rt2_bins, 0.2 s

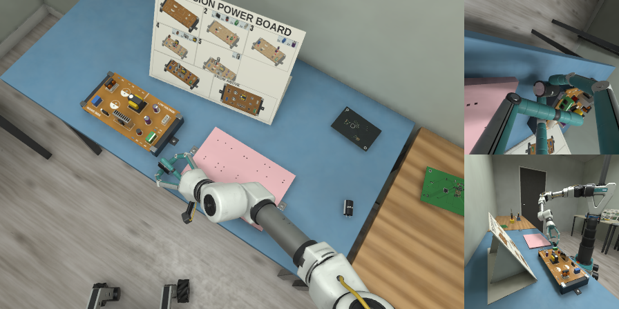R 540 -215 33, 49 52 -70, 48 51 71, 49, tips 0 54 154, 17 9 200, -17 9 200. Base. Camera 235 -358 983, 34 -4 -94, -3 -100 3

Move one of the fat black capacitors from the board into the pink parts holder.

0 126 111 155 100 154 146 206 128 128 128 128 128 128 128 128 128 128 128 128
